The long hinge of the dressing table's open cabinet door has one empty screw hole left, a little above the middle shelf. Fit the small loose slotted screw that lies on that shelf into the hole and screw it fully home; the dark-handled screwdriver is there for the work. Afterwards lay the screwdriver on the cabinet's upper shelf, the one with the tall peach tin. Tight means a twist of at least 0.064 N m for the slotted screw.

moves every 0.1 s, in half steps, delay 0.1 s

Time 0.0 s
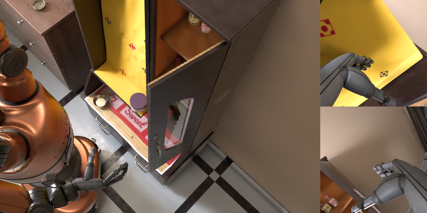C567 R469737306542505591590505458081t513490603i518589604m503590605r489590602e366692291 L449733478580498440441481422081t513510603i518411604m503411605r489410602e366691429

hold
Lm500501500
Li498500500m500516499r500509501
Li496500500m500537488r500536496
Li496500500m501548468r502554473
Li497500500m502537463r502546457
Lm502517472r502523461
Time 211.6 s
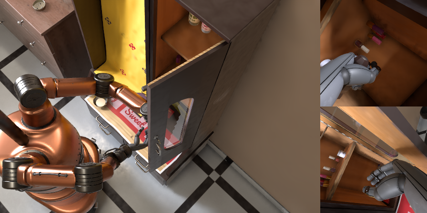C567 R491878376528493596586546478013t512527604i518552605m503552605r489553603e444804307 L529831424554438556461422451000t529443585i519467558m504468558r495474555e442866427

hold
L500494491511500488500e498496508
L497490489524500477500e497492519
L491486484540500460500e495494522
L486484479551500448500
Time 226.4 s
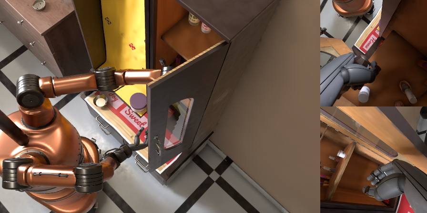C567 R491878375528493596586546478013t512527604i518552605m503552605r489553603e444804307 L528850425555560558544420541000t529443585i518467558m504468558r495474554e450835419

L477528474458484518500e496484503
L478524470459482517500e495486509
L477520467461482518500e498488504
L484510475473486513500e499488502
L493504487
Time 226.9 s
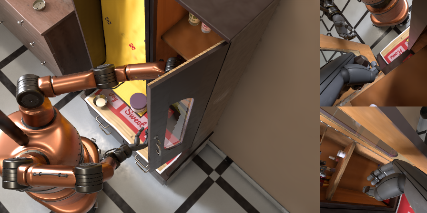C567 R491878375528493596586546478013t512527604i518552605m503552605r489553603e444804307 L521858416535586538547449572000t529443585i518467558m504468558r495474554e449829420

L500500496
hold
L502498496
hold
L501498498
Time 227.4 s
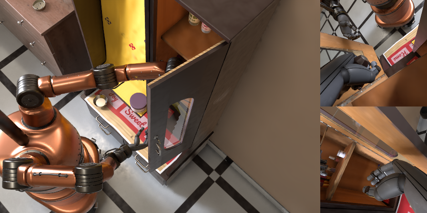C567 R491878375528493596586546478013t512527604i518552605m503552605r489553603e444804307 L522858415534587536546451574000t529443585i518467558m504468558r495474554e449828419

hold
hold
L501498498499500502500
L499498497
L497496496
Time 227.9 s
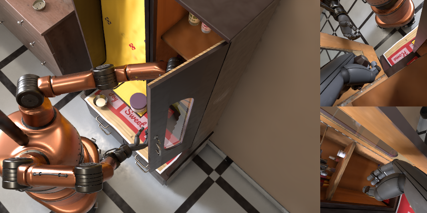C567 R491878375528493596586546478013t512527604i518552605m503552605r489553603e444804307 L522858415533587536547452574000t529443585i518467558m504468558r495474554e449827418

hold
L497496496
hold
L497498496
L497498496
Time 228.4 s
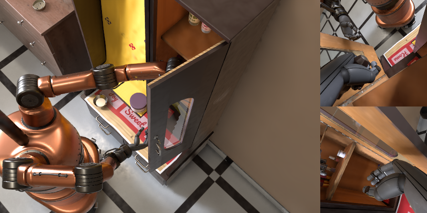C567 R491878375528493596586546478013t512527604i518552605m503552605r489553603e444804307 L521857415533587536546452574000t529443585i518467558m504468558r495474554e449827418

L499498497500500500500
L501500498
hold
L501498498
hold
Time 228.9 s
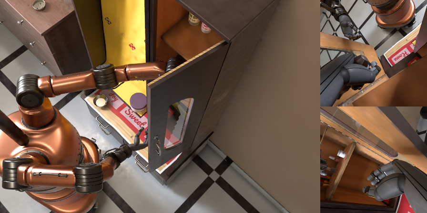C567 R491878375528493596586546478013t512527604i518552605m503552605r489553603e444804307 L521858415533587536546452574000t529443585i518467558m504468558r495474554e449827418

hold
L498498499
L496498503
L496500503
L498502504
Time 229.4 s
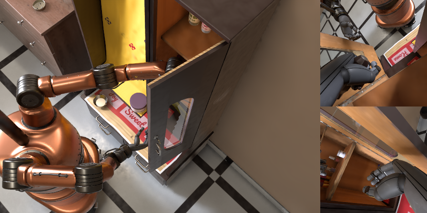C567 R491878375528493596586546478013t512527604i518552605m503552605r489553603e444804307 L521858415534587536546452574000t529443585i518467558m504468558r495474554e449828419

L501502503
L502500501
L501498498
L502498496
hold
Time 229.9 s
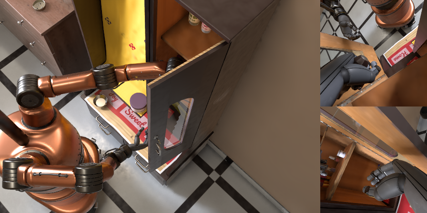C567 R491878375528493596586546478013t512527604i518552605m503552605r489553603e444804307 L522858415533587536547452574000t529443585i518467558m504468558r495474554e449827418

hold
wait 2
L499498497
L497496496
L497496496
L497498496
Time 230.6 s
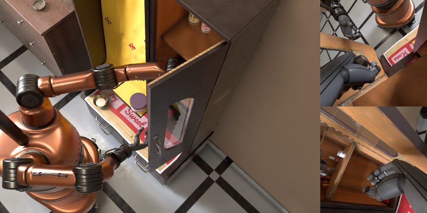C567 R491878375528493596586546478013t512527604i518552605m503552605r489553603e444804307 L522858415534587536546451574000t529443585i518467558m504468558r495474554e449827418

L497498496
L496496498
hold
L498498499
L501500498
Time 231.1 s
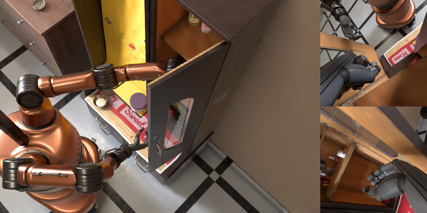C567 R491878375528493596586546478013t512527604i518552605m503552605r489553603e444804307 L521858414533587536546452574000t529443585i518467558m504468558r495474554e449827418

hold
hold
L506496506507506495500
L513494514515510490500
L516486520525512488500
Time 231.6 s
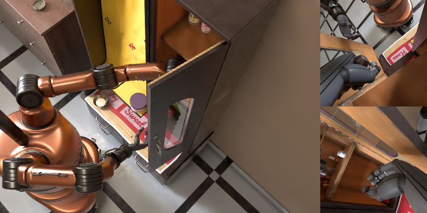C567 R491878375528493596586546478013t512527604i518552605m503552605r489553603e444804307 L522857415536585538547448571000t529443585i518467558m504468558r495474554e449827418

L519478524533514486500
L520472522537516486500
L522470523538516484500e498492508
L522468519542514477500e497504526
L521468516546510470500
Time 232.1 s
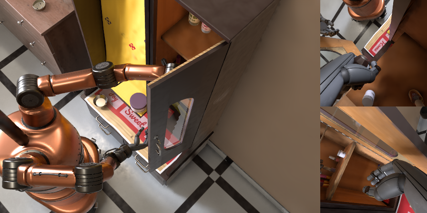C567 R491878375528493596586546478013t512527604i518552605m503552605r489553603e444804307 L528851423552565555546424546000t529443585i519467558m504468558r495474555e449826419

L517468511551506459500
L511468506557502449500
L504468500560500444500
L502468496558500443500
L499468493558500443500
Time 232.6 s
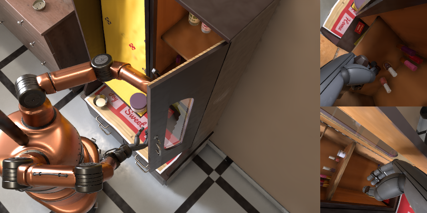C567 R491878375528493596586546478013t512527604i518552605m503552605r489553603e444804307 L531841426569506572509400500000t529443585i519467558m504468558r495474555e446833432

L499468490559500441500
L495468488559500441500
L492470485554500445500
L493480487535500464500e502510496
Le502510496
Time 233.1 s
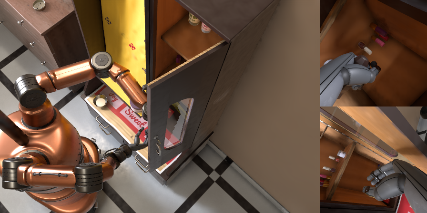C567 R491878375528493596586546478013t512527604i518552605m503552605r489553603e444804307 L529832424555439557462421452000t529443585i518467558m504468558r495474554e445835437

hold
hold
hold
Re501500498 L503498495e502530496
Le498560495
Le499568488
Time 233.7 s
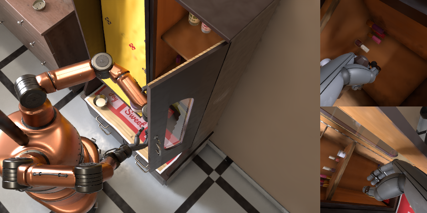C567 R491878375528493596586546478013t512527604i518552605m503552605r489553603e444804307 L529831424554437556461422451000t529443585i518467558m504468558r495474554e445838437

L501500494e498570483
Le496570478
L501500494e496570470
Le494568465
L502500492501500498500e492564460
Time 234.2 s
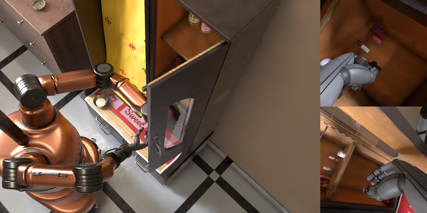C567 R491878375528493596586546478013t512527604i518552605m503552605r489553603e444804307 L529831424554438556461422451000t529443585i518467558m504468558r495474554e443860431

L501500494e494548465
Le498524478
hold
hold
L500494491511500488500e501494507
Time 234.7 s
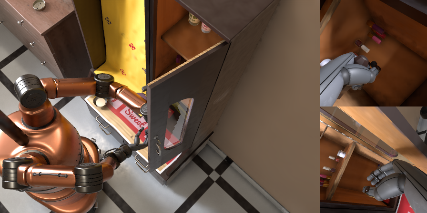C567 R491878375528493596586546478013t512527604i518552605m503552605r489553603e444804307 L529831424554437556461422451000t529443585i518467558m504468558r495474554e442866427

L495490488522500476500e499488520
L491488484537500461500
L488484480551500448500
L484486475558500443500
L482488474560502444500
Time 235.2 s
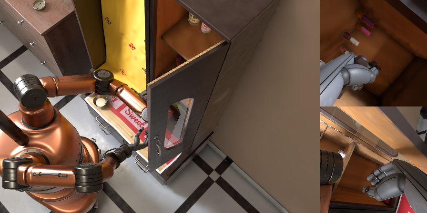C567 R491878375528493596586546478013t512527604i518552605m503552605r489553603e444804307 L526828420530410532442456431000t529443585i518467558m504468558r495474554e441865432

L481490472562502445500
L481490472561502446500
L480490469560500453500
L480490466558498461500
L480492462549490467500
